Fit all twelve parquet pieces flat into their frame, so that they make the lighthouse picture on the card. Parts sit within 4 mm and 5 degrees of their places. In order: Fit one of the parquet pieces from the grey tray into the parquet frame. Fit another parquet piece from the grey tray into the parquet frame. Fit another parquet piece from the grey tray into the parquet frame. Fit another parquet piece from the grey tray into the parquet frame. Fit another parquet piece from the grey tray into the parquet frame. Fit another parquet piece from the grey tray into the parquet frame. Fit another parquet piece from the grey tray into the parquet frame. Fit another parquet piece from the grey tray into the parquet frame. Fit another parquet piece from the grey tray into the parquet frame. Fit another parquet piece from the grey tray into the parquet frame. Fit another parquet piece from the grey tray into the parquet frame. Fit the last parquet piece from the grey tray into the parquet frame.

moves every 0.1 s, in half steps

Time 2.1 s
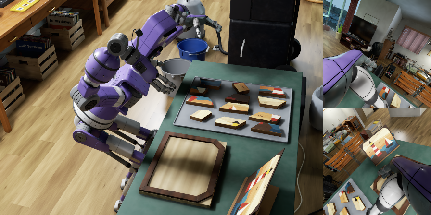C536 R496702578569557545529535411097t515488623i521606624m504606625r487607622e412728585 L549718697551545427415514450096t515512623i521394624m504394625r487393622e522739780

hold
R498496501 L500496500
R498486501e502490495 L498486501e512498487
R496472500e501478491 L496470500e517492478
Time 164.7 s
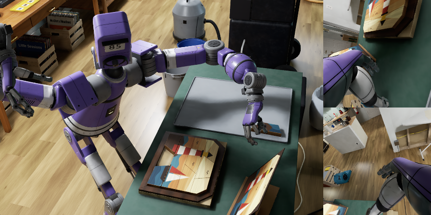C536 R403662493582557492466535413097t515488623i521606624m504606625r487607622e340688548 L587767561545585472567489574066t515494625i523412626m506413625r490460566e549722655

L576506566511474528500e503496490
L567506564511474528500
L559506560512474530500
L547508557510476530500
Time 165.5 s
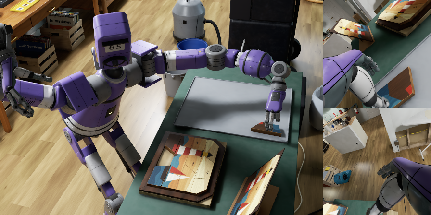C536 R403662493582557491466535413097t515488623i521606624m504606625r487607622e340688548 L604771587508600495541501591066t515494625i523412626m506413625r490460566e550724646

L492512538508484520500
L493508525505490513500
L497502508
hold
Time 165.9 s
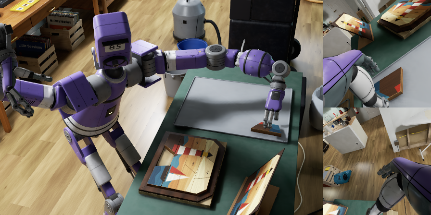C536 R403662493582557492466535413097t515488623i521606624m504606625r487607622e340688548 L602772591500600498535501594066t515494625i523412626m506413625r490460566e550725647

L499500498500500500500
L500502500
L502512499
L501526497t500498500i500502500m500503500
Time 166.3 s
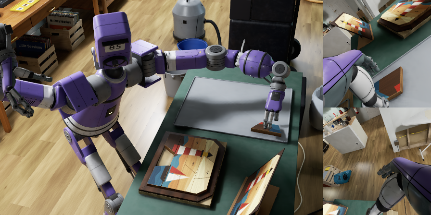C536 R403662493582557491466535413097t515488623i521606624m504606625r487607622e340688548 L602774591500600498535502594066t515494625i523412626m506413625r490460566e550725647

L501534497t500496500i500504500m500505500
L500534500t500496500i500504500m500505500
L500526500t500496500i500504500m500505500e501506497
L500516500t500496500i500504500m500505500e501498497
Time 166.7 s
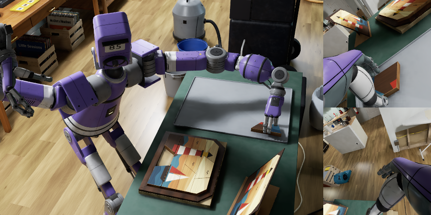C536 R403662493582557492466535413097t515488623i521606624m504606625r487607622e340688548 L602780591500600498535502594056t515489625i523418626m506419625r490460566e550728646

L500506500t500496500i500505500m500505500e503500497
Lt500496500i500505500m500505500
Lt500501500i500505500m501500500
Lt500497500i500501500m500502500
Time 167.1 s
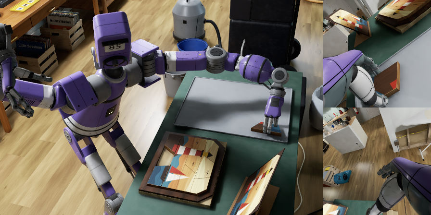C536 R403662493582557491466535413097t515488623i521606624m504606625r487607622e340688548 L602780591500600498535502594052t515489625i524422626m506421626r490460566e550728646

Lt501488499i500504499m500506498r500500498
L500494500t501479497i499508499m500510497r500500497
L500484500t501477496i499510498m500511497r500500497
L500466500t501477496i499511498m500512497r500500497
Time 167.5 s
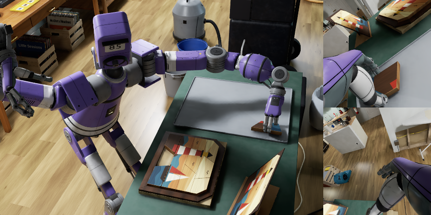C536 R403662493582557492466535413097t515488623i521606624m504606625r487607622e340688548 L602778591500600498535502594049t515487624i523422625m506423625r490460563e550727646

L501454497r500500497
L507452484496506491500r500500497
L513456469493514481500m499512497r500500497
L508458460490520474500
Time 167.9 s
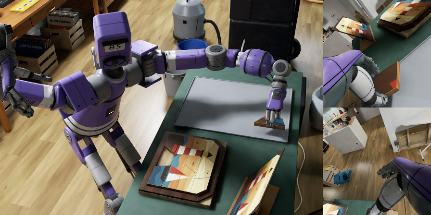C536 R403662493582557491466535413097t515488623i521606624m504606625r487607622e340688548 L605769586508600495541502591049t515487624i523423625m506423625r490460559e550723645

L496462458488522470500r500499497
L484466459489522468500
L474468461489522468500e498484542
L464470459488522470500r500499499e496486543
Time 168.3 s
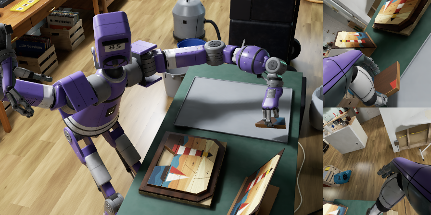C536 R403662493582557491466535413097t515488623i521606624m504606625r487607622e340688548 L601761577529594484555497583049t515487624i523423625m506423625r490459557e550720650

L454472456488524470500e495490536
L443476456489526472500e494492533
L434476455491528473500
L421478454492528475500
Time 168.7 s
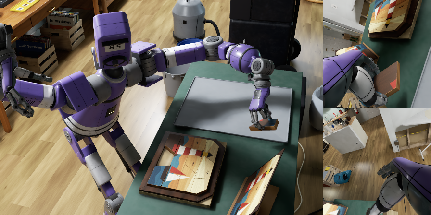C536 R403662493582557492466535413097t515488623i521606624m504606625r487607622e340688548 L590756567543585471569490572049t515487624i523423625m506423625r490458556e548718657

L413480451491530478500
L403484451492532480500
L399488452496532484500e500490494
L398490457500532489500
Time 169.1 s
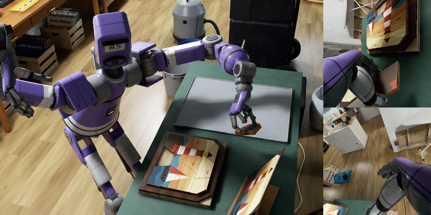C536 R403662493582557492466535413097t515488623i521606624m504606625r487607622e340688548 L569753557547578457581482556049t515487624i523423625m506423625r490458556e548717658

L397492458502532495500
L394496461504530499500
L393498464507530501500e503488460
L394502467510530504500e502484452
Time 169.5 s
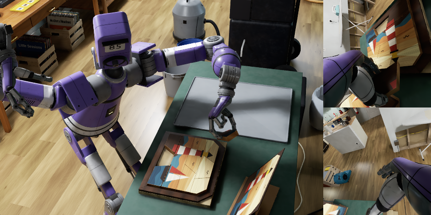C536 R403662493581557491466535413097t515488623i521606624m504606625r487607622e340688548 L547752548537579451591479536049t515487624i523423625m506423625r490458556e549715652

L392504468514532507500e501482437
L396506473519530510500e498486432
L398508477522530511500e495490424
L400514482524530512500e491492419
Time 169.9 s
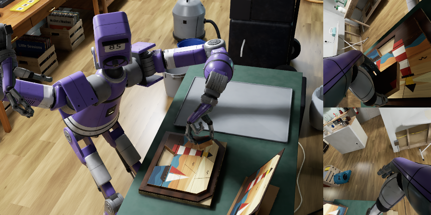C536 R403662493582557491466535413097t515488623i521606624m504606625r487607622e340688548 L524754543522587456598482512049t515487624i523423625m506423625r490458556e549712638

L408516485526528511500e487494421
L412518490529526512500e484494422
L418520494530524511500
L426524498532522509500
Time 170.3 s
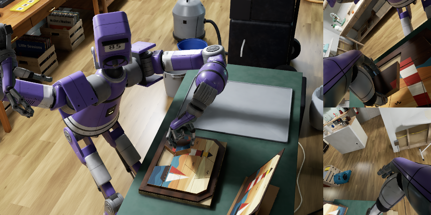C536 R403662493581557491466535413097t515488623i521606624m504606625r487607622e340688548 L506758542508596473599490490049t515487624i523423625m506423625r490458556e545711622

L428528503532522509500
L437530510532522509500
L441534515531520507500
L455532516526516505500e480514456
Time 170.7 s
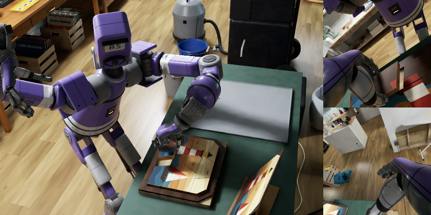C536 R403662493581557491466535413097t515488623i521606624m504606625r487607622e340688548 L493765545500600494597499475049t515487624i523423625m506423625r490458556e540715607

L468528517519512503500e486508471
L481516512510508503500
L493506505
hold
hold
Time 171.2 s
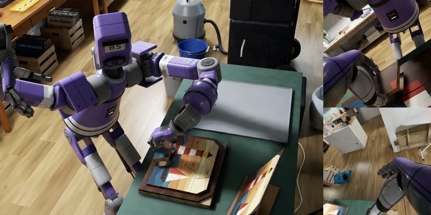C536 R403662493582557492466535413097t515488623i521606624m504606625r487607622e341688548 L489768547498600501595502470049t515487624i523423625m506423625r490458556e538716603

L498516501499500498500
L496534501
L498536501499500498500
L501526497
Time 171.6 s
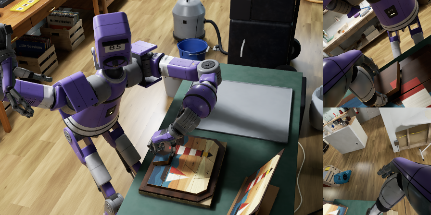C536 R403662493582557492466535413097t515488623i521606624m504606625r487607622e341688548 L489773547499600500595501470049t515487624i523423625m506423625r490458556e539719603

L509512496
L513506495499500498500
L507504497496500489500
L496508500494500479500
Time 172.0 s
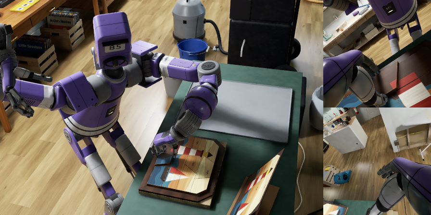C536 R403662493582557492466535413097t515488623i521606624m504606625r487607622e341688548 L491775546503600499595497470049t515487624i523423625m506423625r490458556e538719603

L492510501492500475500e493468494
L493510503493500477500t500483497i500508499m500509498r500499500
L494506502494500485500t500494500i500503500m500503500
L498504501t500501500i500499500m500499500r500501500
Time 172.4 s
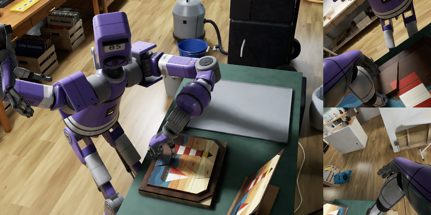C536 R403662493582557491466535413097t515488623i521606624m504606625r487607622e340688548 L490776547518598494594481470050t515488624i524424625m506423625r490457556e537714602

L500504500500500500500i500497500m500498500r500501500
Lt501500500i500496500m500497500
L500504500t500501500i500496500m500496500
Lt500502500i500493501m500495501
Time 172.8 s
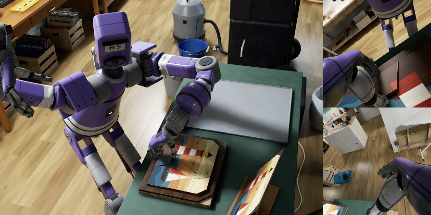C536 R403662493582557492466535413097t515488623i521606624m504606625r487607622e340688548 L490776547518598494594481470053t515491624i524423625m506422625r490458556e537714602

Lt500502500i500493501m500494501
Lt500501500i500492501m500494501
Li500491500m500494500
hold
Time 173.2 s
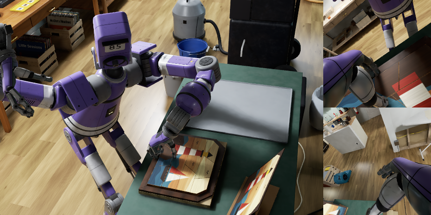C536 R403662493582557492466535413097t515488623i521606624m504606625r487607622e340688548 L490776547518598494594481470057t515492624i523421625m506418625r490458556e537714602

Li500491500
Li500492500m500497501
Li500492500
Li500492500
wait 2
L498496501m500498501
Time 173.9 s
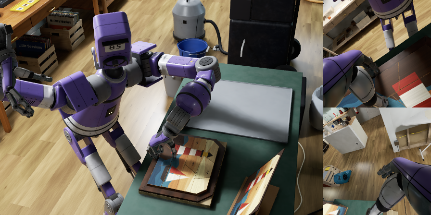C536 R403662493582557492466535413097t515488623i521606624m504606625r487607622e340688548 L490776547518598494594481470060t515492624i523417625m506417625r490458556e537714602

L498486501t500502500i500489500m500493501r500501502
L498472501i500493500r500501505
L501460502i500501501m500498500r500502506
L499450509493496503500i501505500m500502499r500501506e507472523
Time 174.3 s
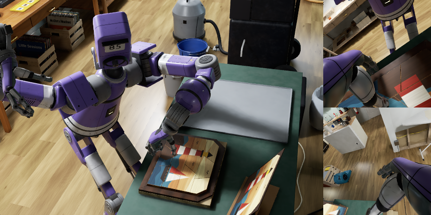C536 R403662493582557492466535413097t515488623i521606624m504606625r487607622e340688548 L489771547518598494594481470069t515494624i523408625m506410626r490460561e537711603

L497440520483494507500r500500505e520468550
L495432541473490509500e532470580
L492428555470488510500i500501500e537474602
L490428567466488512500
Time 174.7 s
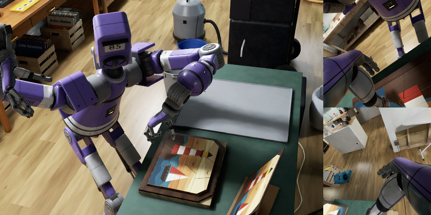C536 R403662493582557492466535413097t515488623i521606624m504606625r487607622e340688548 L488757554514597478596482480066t515494624i524412625m506413625r490460566e543705618

L490436571466488512500
L489444569467488509500
L489452563467488509500
L492462551468490506500
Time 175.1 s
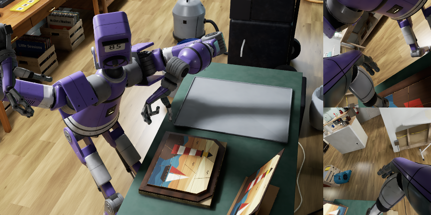C536 R403662493582557492466535413097t515488623i521606624m504606625r487607622e340688548 L486745567511589455599485493066t515494624i524413625m506413625r490460566e547704642

L494470539472492505500e497508583
L495484519484494504500e497504546
L498494505e499500518
hold
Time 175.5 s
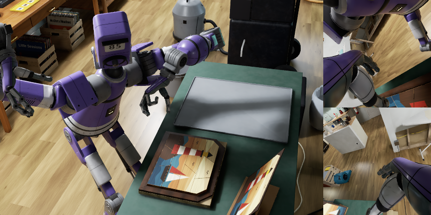C536 R403662493582557491466535413097t515488623i521606624m504606625r487607622e340688548 L485740572511582444599487500066t515494624i524413625m506413625r490460566e547705654

hold
hold
hold
hold
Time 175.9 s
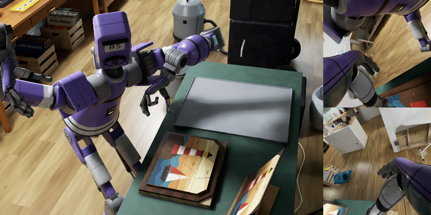C536 R403662493582557492466535413097t515488623i521606624m504606625r487607622e340688548 L485740572511583445599487499066t515494624i524413625m506413625r490460566e546705654

hold
hold
hold
hold
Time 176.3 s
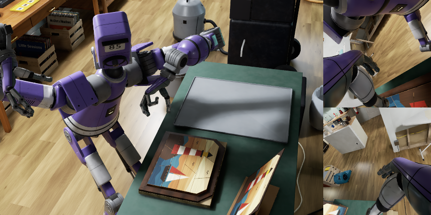C536 R403662493582557492466535413097t515488623i521606624m504606625r487607622e340688548 L485740572511583445599487499066t515494624i524413625m506413625r490460566e547705654

done
